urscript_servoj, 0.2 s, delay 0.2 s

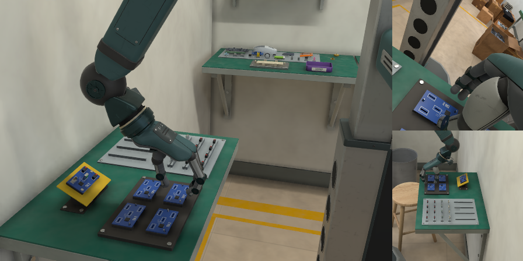R joints 83 69 77 72 -167, 93 -438 41, -14 1 -99, 6 100 0, 38, tips 15 19 125, 21 73 126, 4 73 125. Torso joints 755. Base. Camera 673 -253 427, -88 -23 -41, -25 97 0
servoj([1.4457, 1.2098, 1.3446, 1.2492, -2.9136])
rq_move(154)
set_thumb([0.015, 0.019, 0.125])
set_index([0.021, 0.073, 0.126])
set_middle([0.004, 0.073, 0.125])
set_torso([0.755])
set_base([0.000, 0.000, 0.0000])

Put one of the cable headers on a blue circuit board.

servoj([1.4451, 1.1660, 1.3737, 1.2655, -2.9131])
rq_move(156)
set_thumb([0.015, 0.021, 0.125])
set_index([0.021, 0.073, 0.125])
set_base([0.000, 0.000, -0.0001])
